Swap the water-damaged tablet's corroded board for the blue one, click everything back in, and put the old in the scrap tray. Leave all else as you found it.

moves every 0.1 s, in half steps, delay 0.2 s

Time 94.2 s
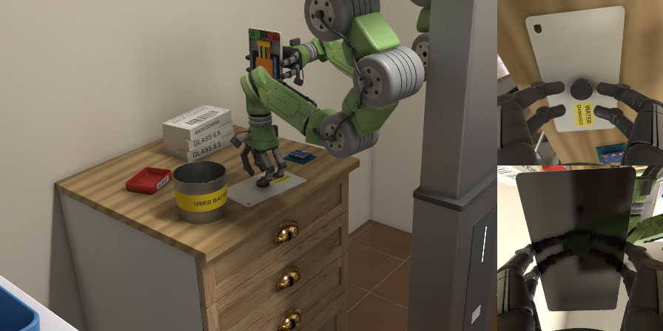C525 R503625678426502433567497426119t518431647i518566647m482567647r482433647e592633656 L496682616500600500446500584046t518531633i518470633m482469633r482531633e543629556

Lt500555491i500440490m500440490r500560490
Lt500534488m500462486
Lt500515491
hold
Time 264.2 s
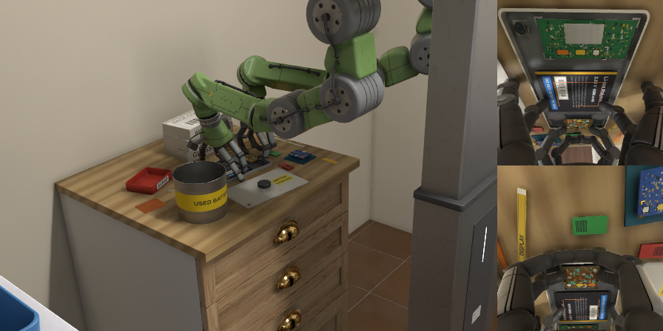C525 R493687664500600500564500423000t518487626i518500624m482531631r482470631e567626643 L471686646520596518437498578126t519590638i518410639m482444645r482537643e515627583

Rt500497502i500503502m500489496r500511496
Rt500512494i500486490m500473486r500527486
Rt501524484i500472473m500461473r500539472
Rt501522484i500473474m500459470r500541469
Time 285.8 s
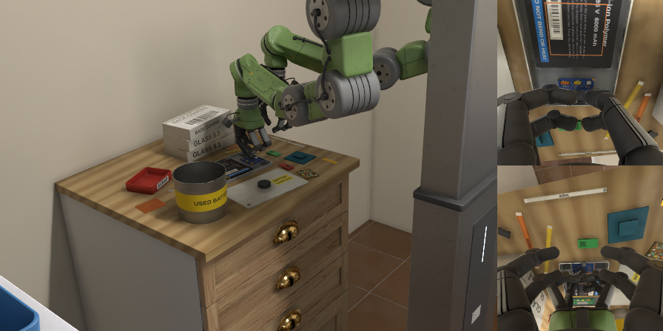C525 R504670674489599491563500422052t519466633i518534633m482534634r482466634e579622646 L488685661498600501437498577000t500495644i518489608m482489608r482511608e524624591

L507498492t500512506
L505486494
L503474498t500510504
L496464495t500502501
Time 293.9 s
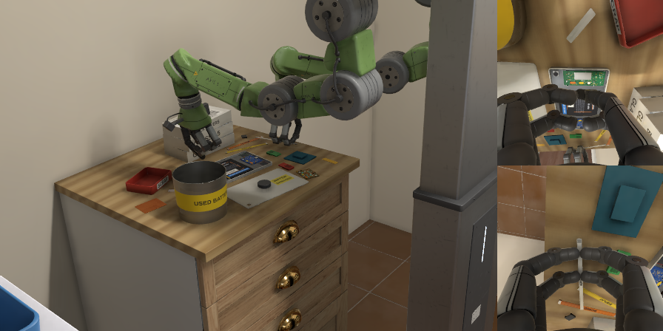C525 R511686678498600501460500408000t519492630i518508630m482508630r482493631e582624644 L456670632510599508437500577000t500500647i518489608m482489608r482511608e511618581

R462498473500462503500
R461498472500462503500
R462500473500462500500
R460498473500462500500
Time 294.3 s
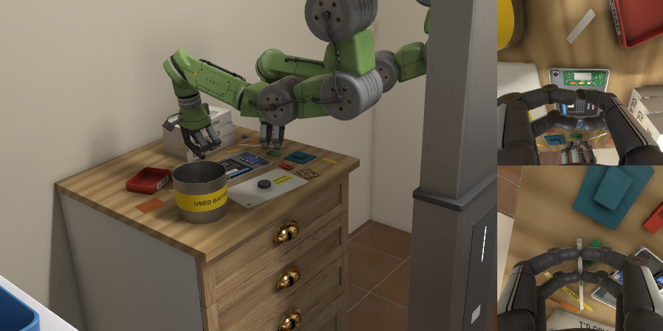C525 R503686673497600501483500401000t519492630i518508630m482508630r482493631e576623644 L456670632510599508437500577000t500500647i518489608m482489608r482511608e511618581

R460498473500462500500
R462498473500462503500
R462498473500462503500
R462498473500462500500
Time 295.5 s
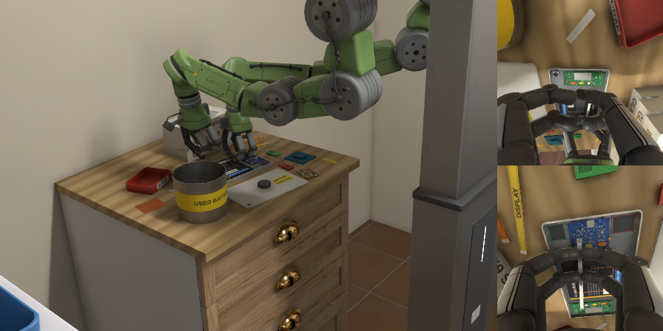C525 R477686656498600499560500420000t519492630i518508630m482508630r482493631e554617642 L456670632510599508437500577000t500500647i518489608m482489608r482511608e511618581

R504498499
hold
R503498500
hold
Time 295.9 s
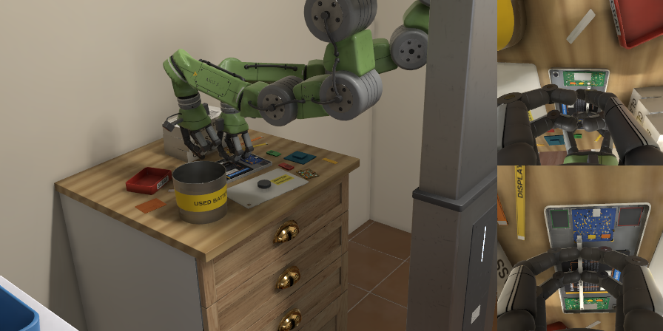C525 R476685656498600498563500423000t519492630i518508630m482508630r482493631e554617642 L456670632511599508437500577000t500500647i518489608m482489608r482511608e511618581

R503502500
R503504500
R504504502
R504504502
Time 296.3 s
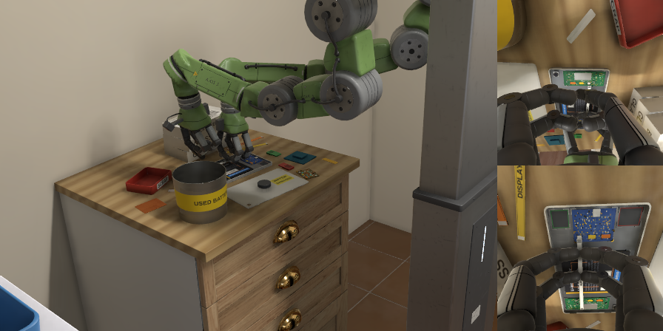C525 R476686656498600498563500422000t519492630i518508630m482508630r482493631e554617642 L456670632511599508437500577000t500500647i518489608m482489608r482511608e511618581

R504504499
R504506499
R503506500
R503504500
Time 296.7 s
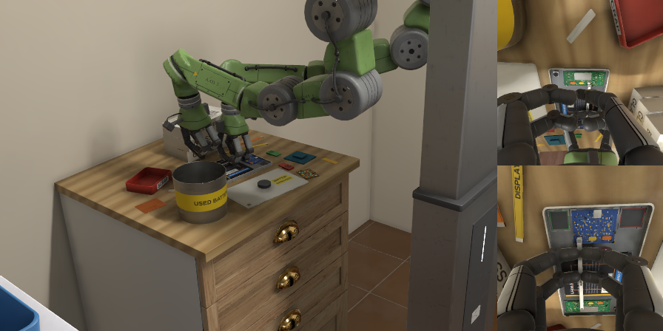C525 R477688656498600498563500422000t519492630i518508630m482508630r482493631e554618642 L456670632511599508437500577000t500500647i518489608m482489608r482511608e511618581

R503504500
R503504500
hold
hold
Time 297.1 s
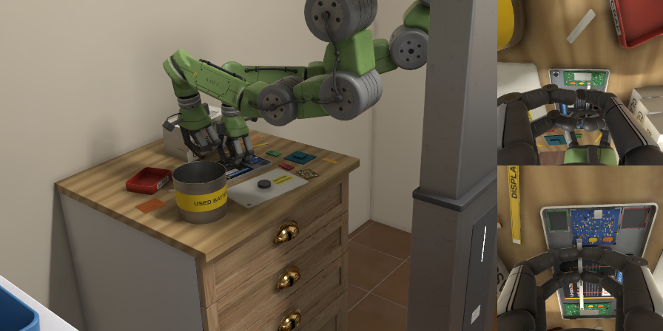C525 R476688656498600498563500422000t519493630i518508630m482508630r482493630e553618643 L456670632511599508437500577000t500500647i518489608m482489608r482511608e511618581

Ri500499499m500498499r500502499
Rt500501500i500499500m500499500r500501500
Rt500499500i500501500m500501500r500499500
Rt500498500i500502500m500502500r500498500
Rt500497500i500503500m500503500r500497500
Rt500496500i500504500m500504500r500496500
Rm500504500r500496500
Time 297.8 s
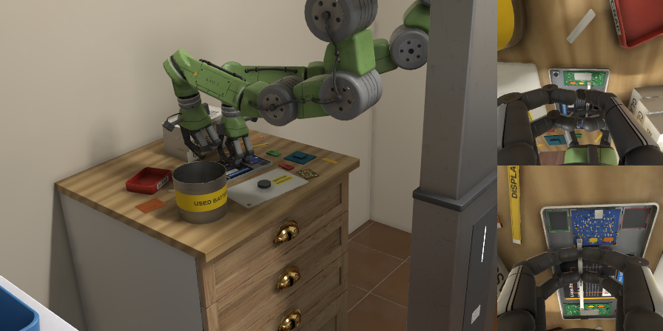C525 R476689656498600498563500422004t519490630i518510630m482509630r482491630e553618643 L456670632511599508437500577000t500500647i518489608m482489608r482511608e511618581

Rm500504501r500496501
Rm500504501r500496501
hold
Rr500497501
hold
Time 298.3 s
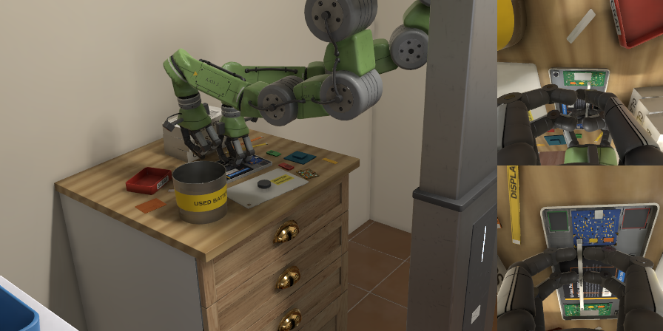C525 R476688656498600498563500422009t519488630i518512630m482513630r482487630e553618643 L456670632511599508437500577000t500500647i518489608m482489608r482511608e511618581

R503498500m500501501
R503492500r500499501
R502486499
R502482499m500499500
R492484483498500497500t500500501r500501500
R473488458494500489500t500499501i500500501
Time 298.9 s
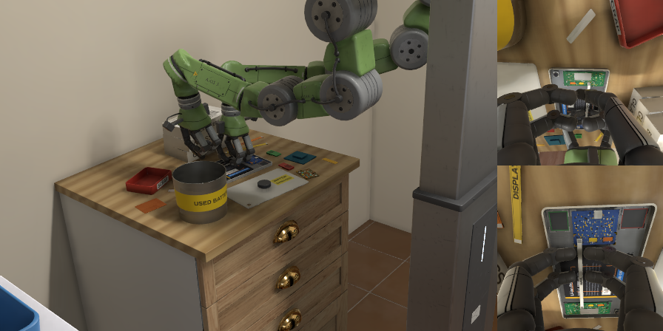C525 R476686656498600498563500422009t519488630i518512630m482514631r482486631e554617642 L456670632511599508437500577000t500500647i518489608m482489608r482511608e511618581

R467492452493500488500
R481494472
hold
R506498501
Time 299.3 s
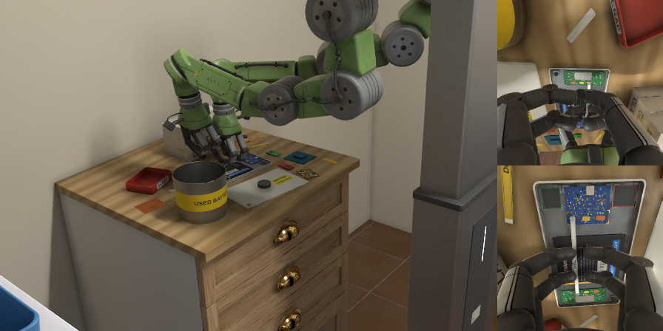C525 R471685649505600495563493423010t519487630i518513631m482513631r482487631e544611641 L456670632510599508437500577000t500500647i518489608m482489608r482511608e511618581

hold
R506500501
R504506499
R502510499
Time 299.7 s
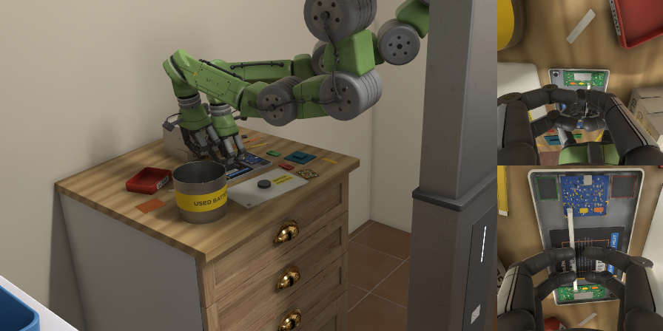C525 R471685648504600495563493423010t519487630i518512631m482513631r482487631e545611641 L456670632510599508437500577000t500500647i518489608m482489608r482511608e511618581

R502510499
R503508500
R506508501
R506508501
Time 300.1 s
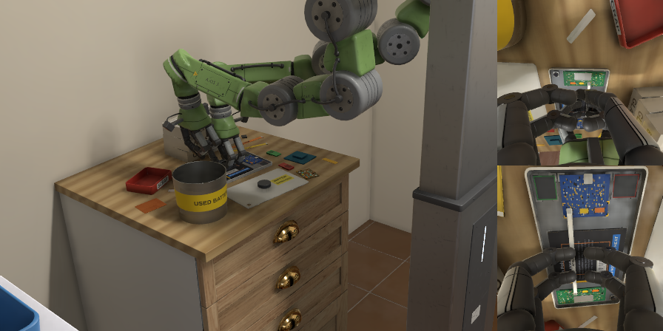C525 R471687648504600495563493423010t519487630i518512631m482513631r482487631e544611641 L456670632511599508437500577000t500500647i518489608m482489608r482511608e511618581

R504510499
R504514499
R504516499
R506516498t500499502
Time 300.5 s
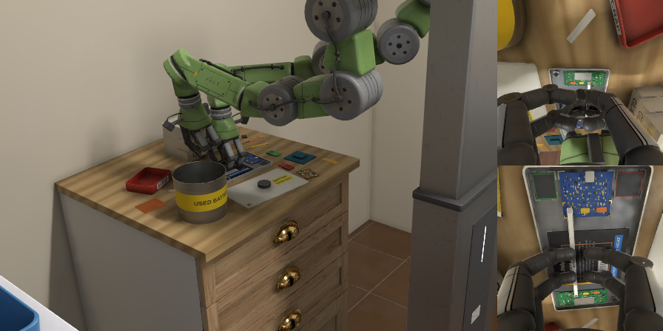C525 R471688648504600495563494423009t519488629i518512631m482513631r482488630e544612641 L456670632510599508437500578000t500500647i518489608m482489608r482511608e511618581

Rt500498503i500501500r500498503
R506510498r500497503
R507500500499500498500t499497504
R509492498r500496504
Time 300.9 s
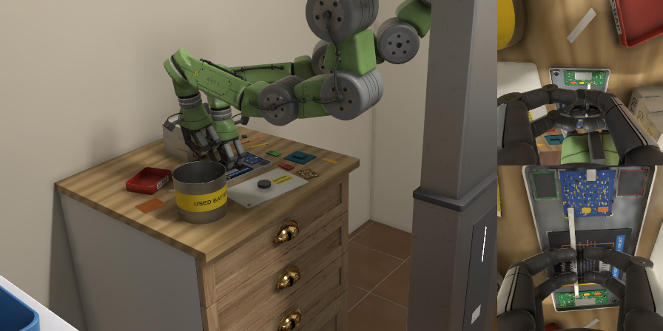C525 R471688649503600495563494422008t519489629i518513630m482513631r482489629e544612641 L456670632510599508437500578000t500500647i518489608m482489608r482511608e511618581

R506482498t499497503
R504474499t500497502
R503466500t501500500r500501499
R506474501t501501498
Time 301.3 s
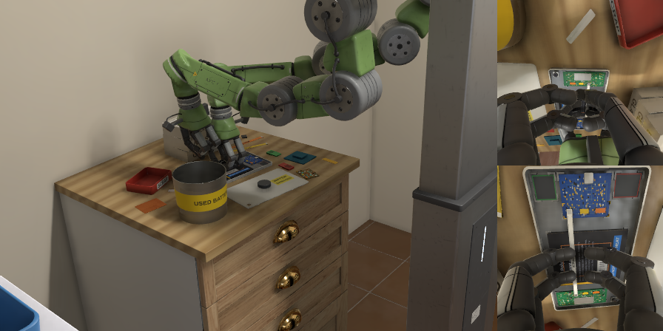C525 R471685648504600495563493423012t518486632i518513630m482513631r482485633e545611641 L456670632511599508437500577000t500500647i518489608m482489608r482511608e511618581

R504486499r500502498
hold
hold
R523502538501508502500
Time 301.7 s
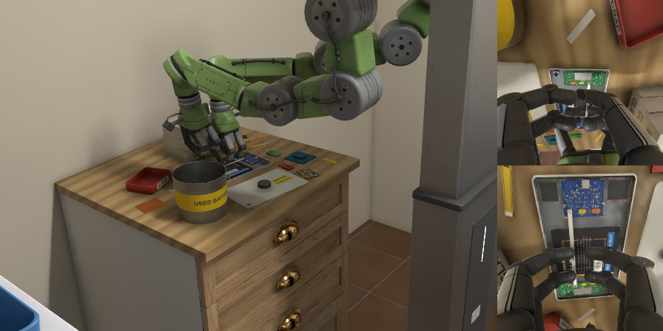C525 R472682648504600495563493423011t519487631i518513631m482513631r482487631e545610641 L456670632511599508437500577000t500500647i518489608m482489608r482511608e511618581

R544506575502516503500
R557508595504520505500
R557506595504520505500
R557508592502520503500
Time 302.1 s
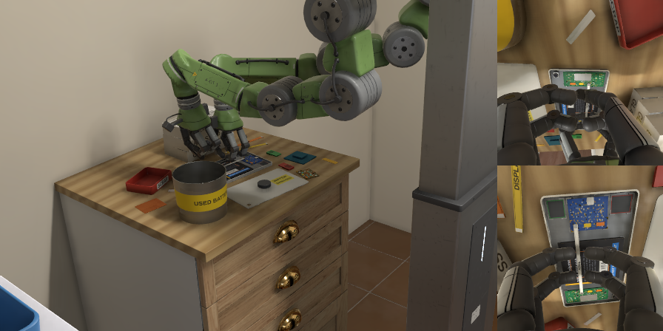C525 R478683660502600496556496417011t519487630i518513631m482513631r482487631e552614645 L456670632511599508437500577000t500500647i518489608m482489608r482511608e511618581

R553508590502520503500
R553508590505520504500
R549506585505518504500
R534504555501512502500
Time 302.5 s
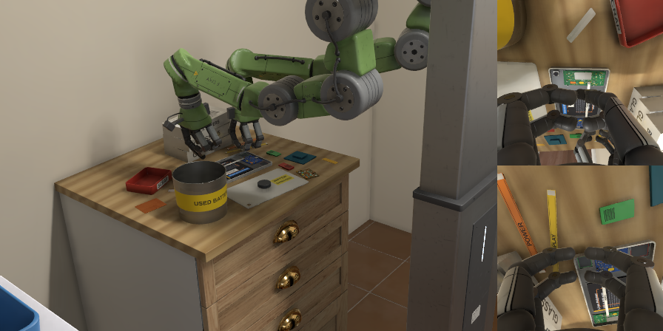C525 R489685680498600498543499410011t519487630i518513631m482513631r482487631e562618651 L456670632511599508437500577000t500500647i518489608m482489608r482511608e511618581

hold
R503500500
hold
hold
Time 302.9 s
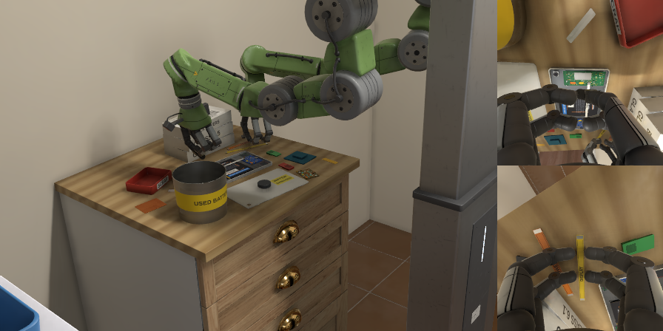C525 R493686687497600498538499408011t519487630i518513631m482513631r482487631e564619654 L456670632510599508437500577000t500500647i518489608m482489608r482511608e511618581

hold
R503506498503500500500
R503514498
R503516498
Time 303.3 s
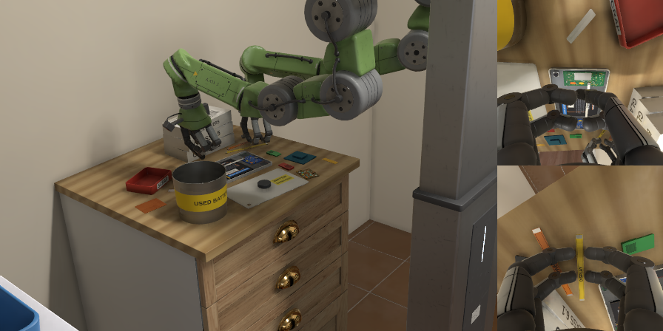C525 R493686687497600499538500408011t519487630i518513631m482513631r482487631e564620653 L456670632511599508437500577000t500500647i518489608m482489608r482511608e511618581

R502510499
R502508499
R503508500
R503506500
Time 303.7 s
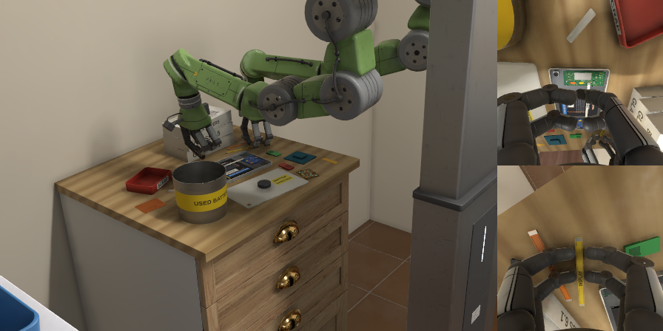C525 R493689687498600499538500408011t519487630i518513631m482513631r482487631e564621653 L456670632510599508437500577000t500500647i518489608m482489608r482511608e511618581

R503506500
hold
Rt500500501i500499501
hold
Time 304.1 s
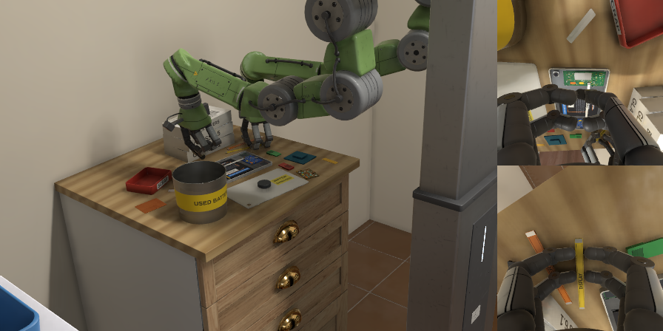C525 R493690687497600500538501408011t519487630i518513630m482513631r482487631e564621653 L456670632510599508437500577000t500500647i518489608m482489608r482511608e511618581

hold
Rt500504501i500496501m500495500r500505500
Ri500496501
Rt500504500i500496500m500495500r500505500
Rt500499500i500501500m500499500r500502500
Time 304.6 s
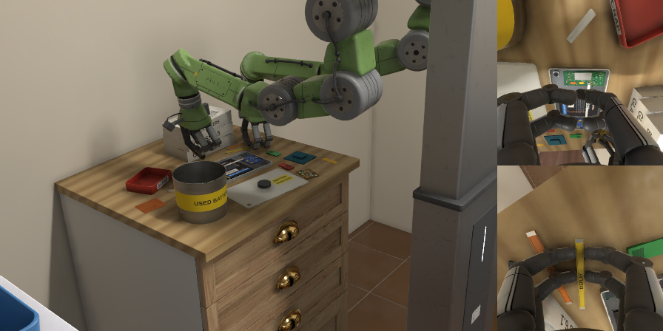C525 R493690687497600500538501408005t519490630i518511630m482510631r482490631e564621653 L456670632511599508437500577000t500500647i518489608m482489608r482511608e511618581

Rt500501499i500497498m500497498r500503498
Rt500502498i500496497m500496497r500504497
hold
Ri500496499
R503502498
R503494498
R503488498
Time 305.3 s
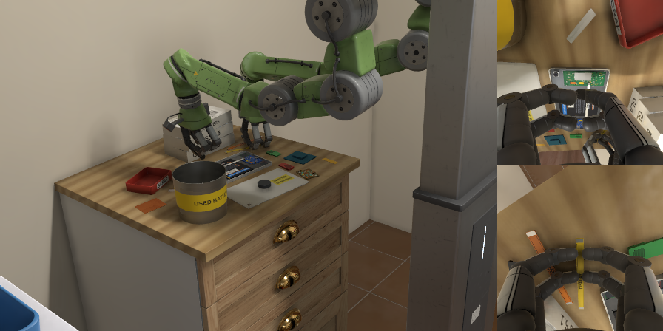C525 R493690687497600500538501408004t519490630i518510629m482510630r482490630e564621653 L456670632511599508437500577000t500500647i518489608m482489608r482511608e511618581

R504482499
R500480490500496500500
R494482475500492500500
R481486449500486500500
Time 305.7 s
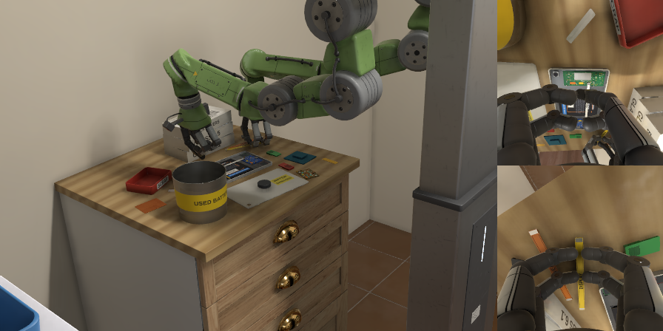C525 R493687686497600499539500408003t519490630i518509630m482510630r482491630e564620653 L456670632511599508437500577000t500500647i518489608m482489608r482511608e511618581

R469492418500482500500
R463498400500478500500
R464500399500478500500
R465500404500478500500
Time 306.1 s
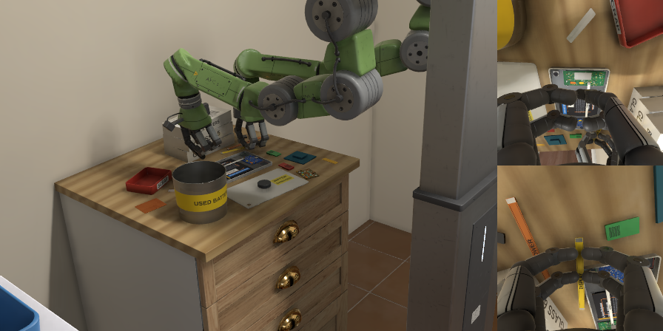C525 R486685669498600500552501415003t519490630i518509630m482510630r482491630e562619647 L456670632510599508437500577000t500500647i518489608m482489608r482511608e511618581

R466500408500478500500
R473498428498482501500
R490498463
hold
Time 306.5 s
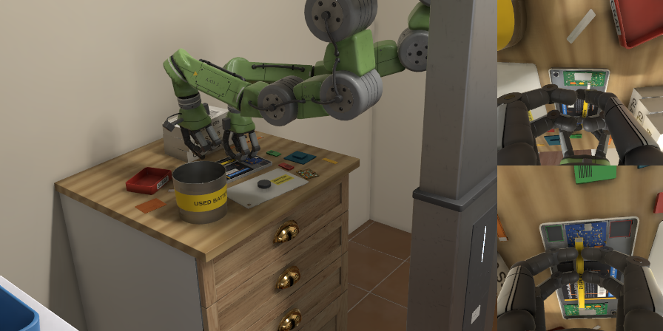C525 R480686653498600500562501422003t519490630i518509630m482510630r482491630e557618641 L456670632511599508437500577000t500500647i518489608m482489608r482511608e511618581

hold
hold
hold
R502502499
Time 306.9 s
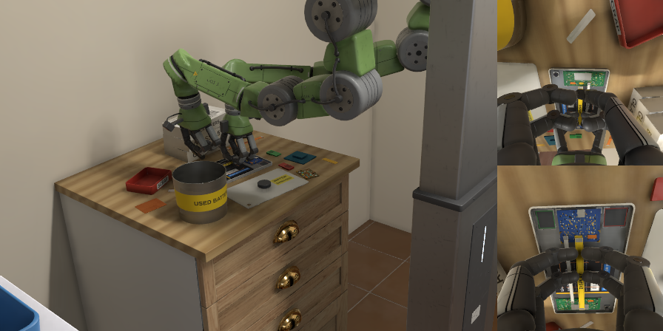C525 R479686652498600499563501422003t519490630i518509630m482510630r482491630e557618640 L456670632511599508437500578000t500500647i518489608m482489608r482511608e511618581

R500506500
R500506500
R500506500
R500504500
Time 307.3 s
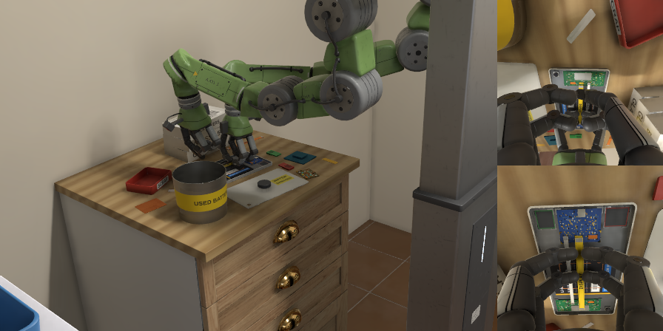C525 R479687652498600499563500422003t519490630i518509630m482510630r482491630e557618641 L456670632511599508437500577000t500500647i518489608m482489608r482511608e511618581

R503504500
R503504500
R504506499
R503504500
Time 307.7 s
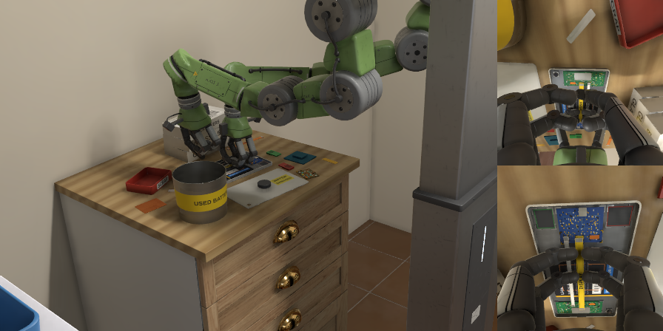C525 R479688652498600499563500422003t519490630i518509630m482510630r482491630e556618641 L456670632511599508437500577000t500500647i518489608m482489608r482511608e511618581

R503506500
hold
hold
hold
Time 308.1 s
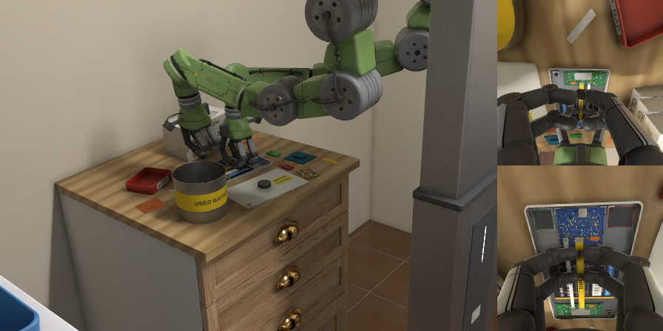C525 R479688652498600499563501422003t519490629i518509630m482510630r482491630e556619641 L456670632510599508437500577000t500500647i518489608m482489608r482511608e511618581

Rt500501500i500498499m500498499r500502499
Rt500499500i500499500m500499500r500501500
Ri500501500m500501500r500499500
Rt500498500i500502500m500502500r500498500
Rt500497500i500503500m500503500r500497500
Rt500496501i500504501m500504501r500496501
Rt500495501i500504501m500504501r500495501
Ri500502500m500504501r500495501e496510501
Rt500495502m500504501r500495501
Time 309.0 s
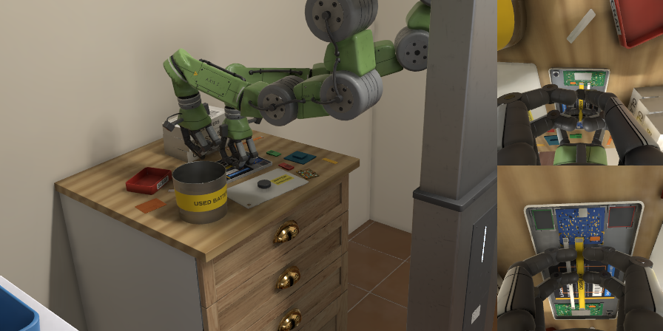C525 R479689652498600499563501422009t519488628i518513630m482512629r482489629e556619641 L456670632511599508437500577000t500500647i518489608m482489608r482511608e511618581

Rm500504501r500495502
hold
hold
R503500500t500497502
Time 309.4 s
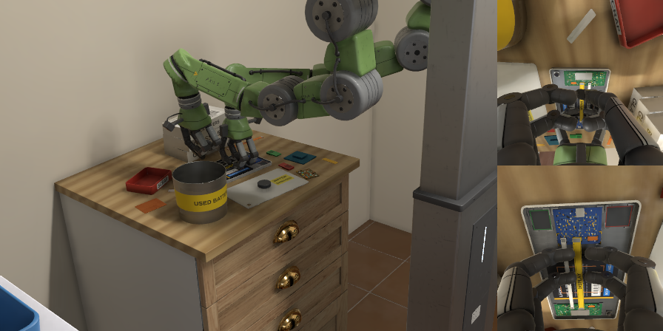C525 R479689652498600499563501422012t519486629i518514630m482515629r482486629e556619641 L456670632510599508437500577000t500500647i518489608m482489608r482511608e511618581

R503494500m500501501
R503488500t500498502r500497502
R503484500t500499502m500499500r500499501
R494484485496500495500t500502500r500501500
R479486458492500489500i500501500m500499500r500502499
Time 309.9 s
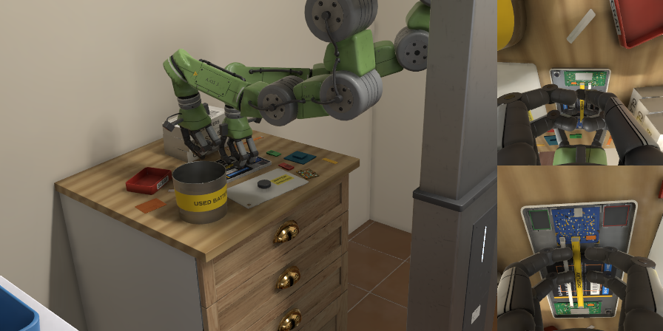C525 R479687652498600499563501422015t519483631i518514630m482516630r482483631e556619641 L456670632511599508437500577000t500500647i518489608m482489608r482511608e511618581

R474490452492500489500i500501501
R485494474
R498498491499500498500
hold
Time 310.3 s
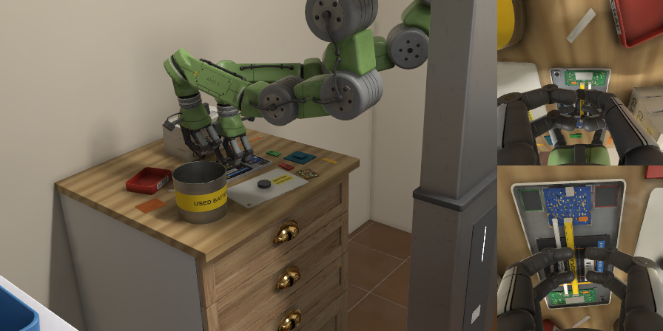C525 R475685645504600495563493422014t519485630i518514630m482515630r482485630e548613639 L456670632510599508437500577000t500500647i518489608m482489608r482511608e511618581

hold
R502502503500498500500
R500508503
R498510501500498500500
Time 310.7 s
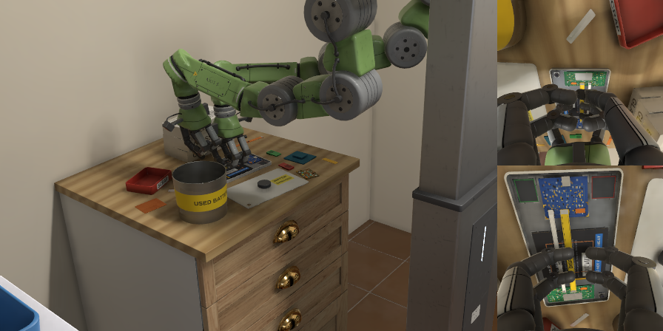C525 R475685645504600495563493423014t519485630i518515630m482515630r482485630e548613639 L456670632510599508437500578000t500500647i518489608m482489608r482511608e511618581

R500510500
R503510500
R503508500
R504508499
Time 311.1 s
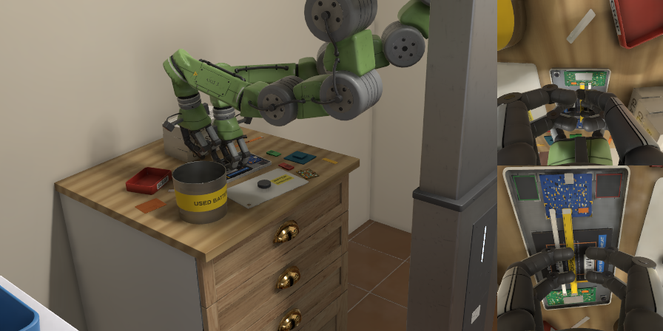C525 R474688645505600495564493423013t519486630i518515630m482515630r482485630e547613640 L456670632511599508437500577000t500500647i518489608m482489608r482511608e511618581

R504512499t500499501r500499501
R504514499
R506518498t500498502r500498502
R506516498t500497503r500498503
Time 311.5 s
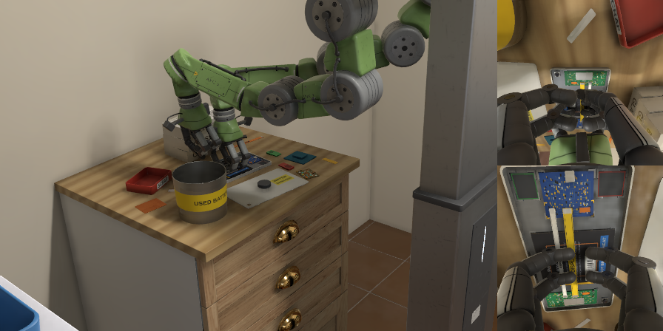C525 R474688645504600495564494423012t519487629i518515630m482515630r482486629e547613640 L456670632510599508437500578000t500500647i518489608m482489608r482511608e511618581

R506514498
R506506498t500496504r500497504
R506496498t499495505r500496505
R506486498
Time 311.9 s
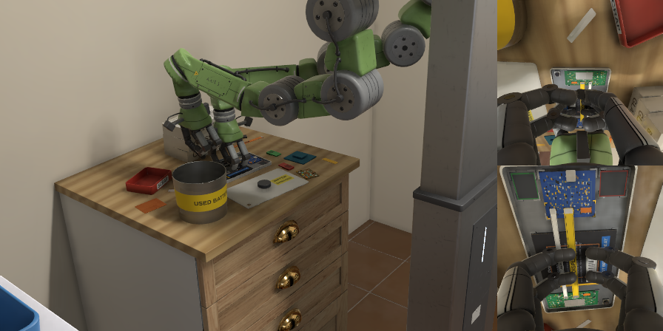C525 R474688645504600495564494423012t519487629i518515630m482515630r482487629e547613640 L456670632510599508437500578000t500500647i518489608m482489608r482511608e511618581

R504478499
R504472499r500499500
R504470499t501502498r500501498
R504478499
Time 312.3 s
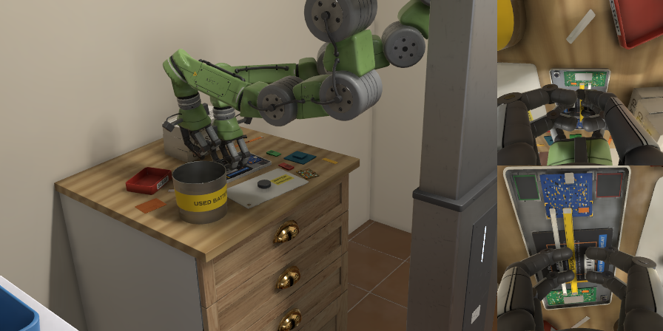C525 R474685645504600495564493423017t518483633i518515631m482515630r482483633e548612639 L456670632511599508437500577000t500500647i518489608m482489608r482511608e511618581

hold
Rt500501499r500501499
hold
R503492500
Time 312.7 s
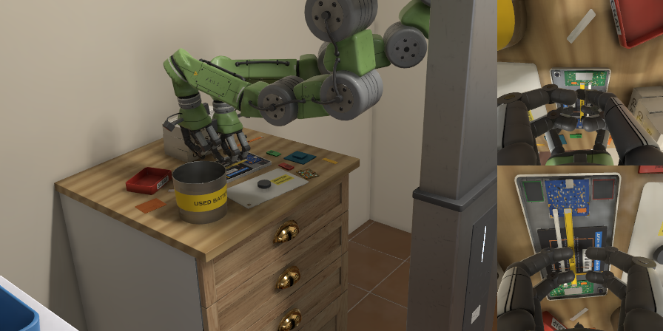C525 R474682645504600495564493423015t519484631i518515630m482515630r482485631e548612639 L456670632511599508437500577000t500500647i518489608m482489608r482511608e511618581

R503452500t500503498i500495498m500495498r500505497
R505414504t500501500i500499500m500499500r500501500
R510408523t500504498i500494497m500494497r500507497e506472511
R521434547501500502500t500500501i500501501m500501501r500499501
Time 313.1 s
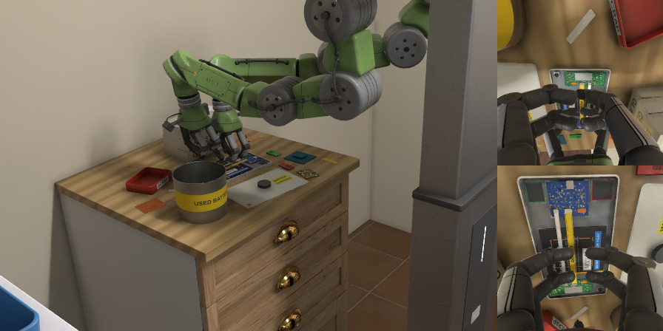C525 R474676645504600495564493423011t518486630i518513630m482513630r482487629e548608639 L456670632511599508437500577000t500500647i518489608m482489608r482511608e511618581

R529464578501502502500
R533486600501502502500i500503502m500503502
R536498611502502503500r500498501
R537500610502502503500
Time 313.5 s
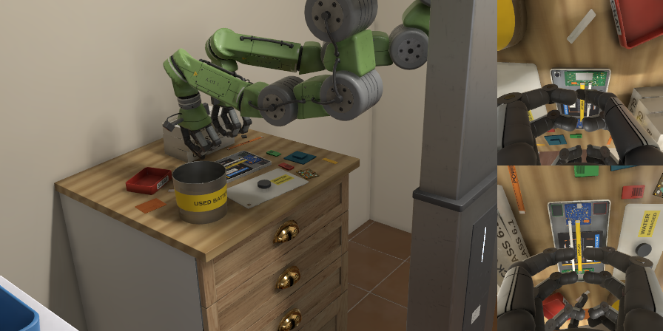C525 R478665657503600495563495423010t518487630i518513630m482513630r482488630e552607645 L456670632511599508437500577000t500500647i518489608m482489608r482511608e511618581

R539500608502504503500
R539498608502504503500
R538498607505502504500
R534504602505502504500
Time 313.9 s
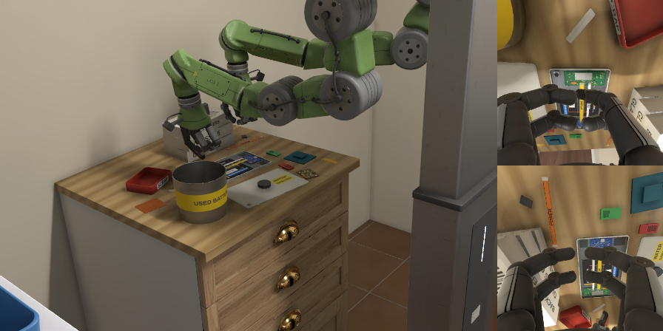C525 R485665680500600496562497421011t518487631i518514631m482514631r482486630e557609654 L456670632511599508437500577000t500500647i518489608m482489608r482511608e511618581

R527534575
R515570544
R506598515
R501600502
